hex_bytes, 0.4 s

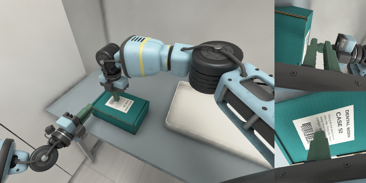R -93 416 393, 1 100 -1, 90 -1 -44, 0. L -195 407 326, 42 1 91, 2 -100 0, 14. Base. Head -11 44. Camera 1366, 0 69 73, 100 0 0

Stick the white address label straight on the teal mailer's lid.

7F871C8BE800800800FFF800800800800800800DF6800800800800800
